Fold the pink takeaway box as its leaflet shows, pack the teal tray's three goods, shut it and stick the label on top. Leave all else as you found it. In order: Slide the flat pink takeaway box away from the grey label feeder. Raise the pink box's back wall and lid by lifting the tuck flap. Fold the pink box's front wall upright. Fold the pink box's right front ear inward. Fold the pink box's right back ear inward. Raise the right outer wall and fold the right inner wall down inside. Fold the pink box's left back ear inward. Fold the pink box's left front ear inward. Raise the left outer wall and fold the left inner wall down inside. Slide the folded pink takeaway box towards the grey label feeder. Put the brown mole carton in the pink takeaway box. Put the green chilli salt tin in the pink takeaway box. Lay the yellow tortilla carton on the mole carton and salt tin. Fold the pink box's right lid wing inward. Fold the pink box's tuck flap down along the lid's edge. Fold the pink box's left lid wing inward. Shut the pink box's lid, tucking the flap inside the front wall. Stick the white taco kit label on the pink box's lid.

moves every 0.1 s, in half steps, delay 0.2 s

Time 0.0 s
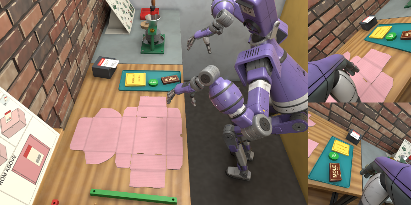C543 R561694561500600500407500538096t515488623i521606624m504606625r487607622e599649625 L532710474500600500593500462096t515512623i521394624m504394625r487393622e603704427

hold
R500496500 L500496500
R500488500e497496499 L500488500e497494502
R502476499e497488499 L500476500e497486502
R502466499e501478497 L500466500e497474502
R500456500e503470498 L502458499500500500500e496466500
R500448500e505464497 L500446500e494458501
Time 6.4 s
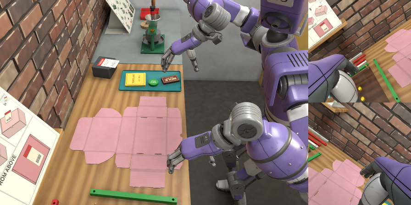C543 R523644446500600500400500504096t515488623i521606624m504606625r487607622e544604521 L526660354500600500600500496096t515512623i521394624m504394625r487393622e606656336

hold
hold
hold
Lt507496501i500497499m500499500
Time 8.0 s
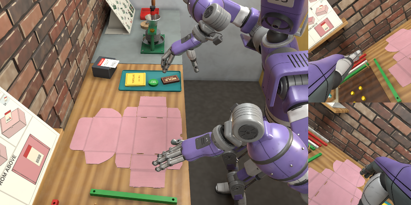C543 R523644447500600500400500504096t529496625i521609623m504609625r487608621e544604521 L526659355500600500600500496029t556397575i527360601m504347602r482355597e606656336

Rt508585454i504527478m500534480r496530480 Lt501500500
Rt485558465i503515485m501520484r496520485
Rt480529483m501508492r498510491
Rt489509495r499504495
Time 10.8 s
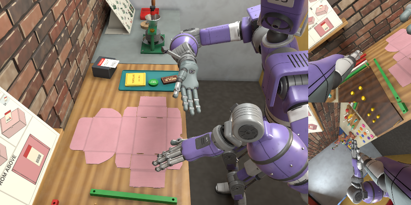C543 R523619407502425434497566425028t555604574i526640601m505653602r482644597e545665524 L526659355500600500600500496028t555396574i526360601m504347602r482355597e606656336

R383586605429542401500e566600493
R395622617431546401500t501500500e571590494
R415654623432548403500e578584493
R437682631435552404500t499500500e584578492
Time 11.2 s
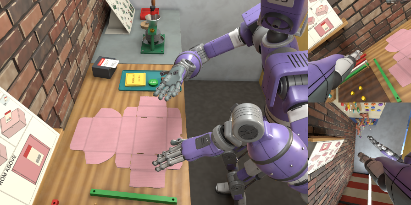C543 R493635431426433491501513401028t556604574i526640601m505653602r482644597e558685524 L526659355500600500600500496028t555396574i526360601m504347602r482355597e606656336

R457692638434556406500t497501500e581566491
R467694655429560405500e572552492
R474676663419564408500t499501500e552536494
R484654656417564417500t501500500e534522494
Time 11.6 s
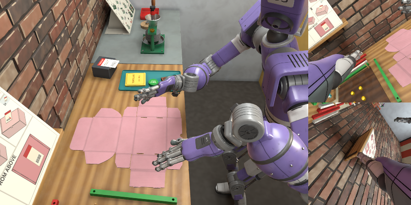C543 R482670457407491536466482408028t555604574i526640601m505653602r482644597e574699523 L526659355500600500600500496029t555396574i526360601m504347602r482355597e606656336

R497626635420560429500e520512495
R513608611424554436500t501500500e514508496
R526594590429550444500t501499500e511506498
R537582569437546449500t499500500e512506500
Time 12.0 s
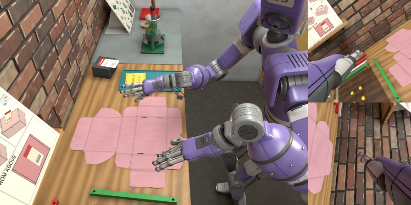C543 R481706490450570551416475452028t556604574i526640601m505653602r482645597e580702523 L526659355500600500600500496029t555396574i526360601m504347602r482355597e606656336

R541566552445542456500t497501500e509504499
R542552538451536462500t494502500e509504499
R540542527459530466500t498501500e509504499
R536532521464526471500t502499500e507504500
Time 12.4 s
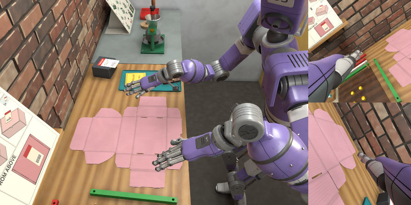C543 R490721501487595529402491484028t555604574i526640601m505653602r482645597e582704523 L526659355500600500600500496029t555396574i526360601m504347602r482355597e606656336

R530524515471520475500t503499500e504502500
R525518511478516483500e504502500
R517510506486510488500
R511506503491506493500
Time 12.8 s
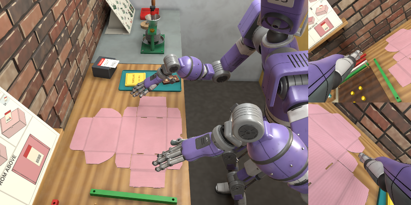C543 R498727504510599505400509501028t555604574i526640601m505653602r482645597e584704523 L526659355500600500600500496029t555396574i526359601m504347602r482355597e606656336

hold
hold
hold
L481538527501500497500
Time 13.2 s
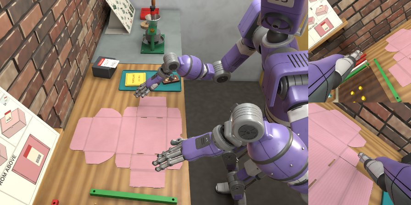C543 R500729504514599499401514505028t555604574i526640601m505653602r482645597e584705523 L526659355500600500600500496029t555396574i526359601m504347602r482355597e606656336

L464576557500500496500
L455596569499500494500
L457592568500500496500
L468572552
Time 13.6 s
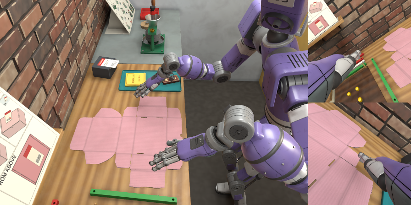C543 R500728504514599499401514505028t555604574i526640601m505653602r482645597e584705523 L521669362502600500600498496029t555396574i526359601m504347602r482355597e605653335

L480546533502500499500e484440493
L486532523e488458496
L486530520e481506504
L485530521500500500500e472548512
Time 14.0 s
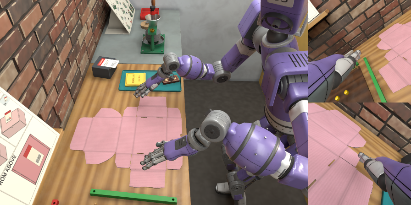C543 R500728504513599499401514505028t555604574i526640601m505653602r482645597e584705523 L515683372505600499600495496029t555396574i526359601m504347602r482355597e602642333

L484532524e471566518
L477548535501500497500e461582528
L465574554500502496500e446596542
L457592568499502494500
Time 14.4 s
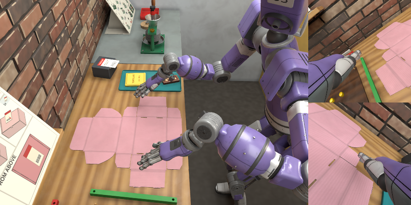C543 R500728504513599499401513505028t555604574i526640601m505653602r482645597e584704523 L511690377506600500600494497029t555396574i526359600m504347602r482355597e596655337

L454594572500500496500
L456594571500500496500
L459596567500500496500
L459602548500500496500
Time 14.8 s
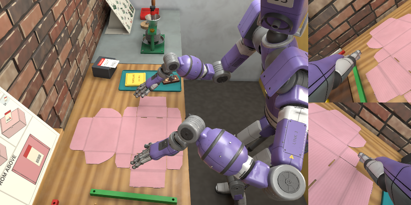C543 R500728504513599499401514505028t555604574i526640601m505653602r482645597e584705523 L503707389510599500599490496029t555396574i526359600m504347602r482355597e583673349

L462612523500500496500
L474588504
L489542497500500500500
hold
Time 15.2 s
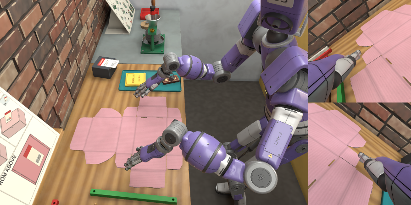C543 R500728504514599499401514505028t555604574i526640601m505653602r482645597e584705523 L495729398514599499599486495029t555396574i526359600m504347602r482355597e578683360

hold
hold
hold
hold
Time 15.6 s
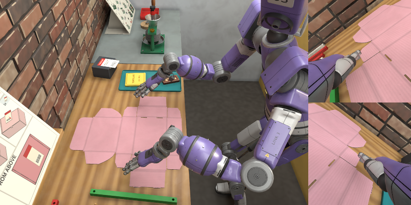C543 R500728504514599499401514505028t555604574i526640601m505653602r482645597e584705523 L495731397514599499599486495029t555396575i526359600m504347602r482355597e578683360

L500500500e507522519
Le514544538
Le516554551
Le513550557
Le511546561
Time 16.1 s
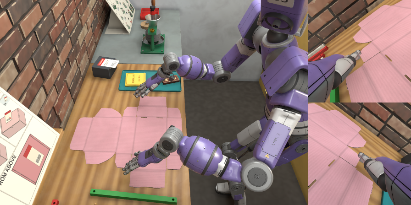C543 R500729504514599499401514505028t555604574i526640601m505653602r482645597e584705523 L495731397514599500599486495029t555396575i526359600m504347602r482355597e580691366

Le509542565
Le506538564
L500500500e502522543
hold
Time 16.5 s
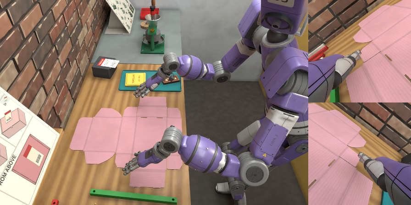C543 R500728504514599499401514505028t555604574i526640601m505653602r482645597e584704523 L495731397514599500599486496029t555396575i526359600m504347602r482355597e582699379

hold
hold
R500518500 L500514500
R503538501 L502530499
